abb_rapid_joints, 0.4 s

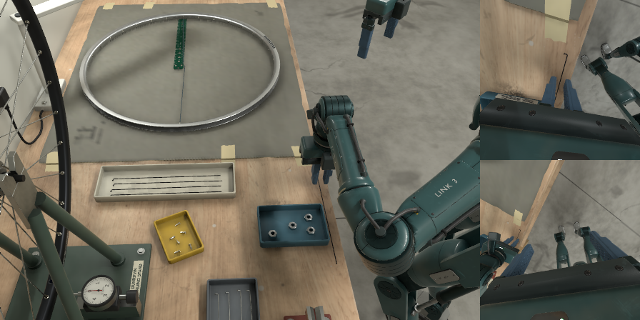R joints 104 3 -82 83 103 -100 82, 412 64 263, 0 0 -100, 0 -100 0, 110. L joints 26 64 -35 122 67 -97 -1, 356 311 30, -1 0 -100, -70 -71 0, 16. Torso joints 440. Camera 52 930 796, 46 -51 -73, -74 -68 0
T_ROB_R: MoveAbsJ [103.9,2.9,-81.8,82.6,102.8,-100.4,81.9], vmax, fine, tool0;
T_ROB_R: g_MoveTo 110.0;
T_ROB_L: MoveAbsJ [25.6,64.0,-34.7,121.5,66.9,-97.1,-1.1], vmax, fine, tool0;
T_ROB_L: g_MoveTo 15.9;
Set_torso [440.3];

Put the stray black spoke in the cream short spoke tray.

T_ROB_L: MoveAbsJ [24.2,64.2,-35.2,121.5,65.9,-95.6,-1.0], vmax, fine, tool0;
